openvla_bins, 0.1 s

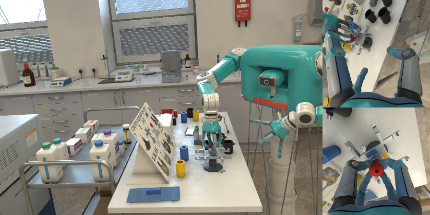R 235 176 1370, 7 96 28, 17 27 -95, 26, tips 0 -20 123, 21 0 123, 0 19 123, -19 0 122. L 440 137 1280, -54 53 65, 62 -27 73, 65, tips 0 39 123, 95 0 110, 0 -39 123, -96 0 109. Base. Camera 679, -8 -96 -28

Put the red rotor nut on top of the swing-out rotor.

128 128 128 130 164 137 22 128 128 128 128 128 128 128 128 128 128 128 128 128 128 128 128 128 128 132 128 128 128 128 128 128 128 128 128 128 128 128 128 128 128
